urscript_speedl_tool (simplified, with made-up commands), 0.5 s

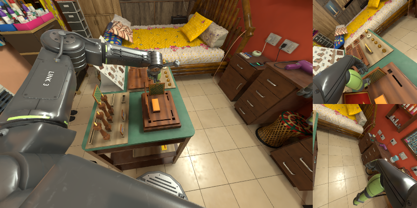R 424 236 192, 0 100 0, 55 1 84, 96, tips 15 -12 123, 21 106 124, 4 106 125, -13 107 122, -28 104 102. L 2 436 536, 2 100 -2, 9 -2 -100, 19, tips 16 -31 124, 22 -65 125, 5 -65 124, -10 -40 67, -21 -39 60. Base. Head 18 50. Camera 1353, 0 77 64, 100 0 0

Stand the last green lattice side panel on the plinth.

right: speedl(in_tool([-0.001, 0.000, 0.000, 0.00, 0.00, 0.00]), a=5)
right: rq_move(0)
right: set_thumb([0.000, 0.000, 0.000])
right: set_index([0.000, 0.000, 0.000])
right: set_middle([0.000, 0.000, 0.000])
right: set_ring([0.000, 0.000, 0.000])
right: set_little([0.000, 0.000, 0.000])
left: speedl(in_tool([-0.098, 0.003, -0.130, 0.00, -0.01, 0.38]), a=5)
left: rq_move(197)
left: set_thumb([0.000, 0.000, 0.000])
left: set_index([0.002, 0.005, 0.000])
left: set_middle([0.000, 0.002, 0.000])
left: set_ring([0.000, 0.000, 0.000])
left: set_little([0.000, 0.000, 0.000])
set_base([0.000, 0.000, 0.000])
set_head([0.00, 0.00])
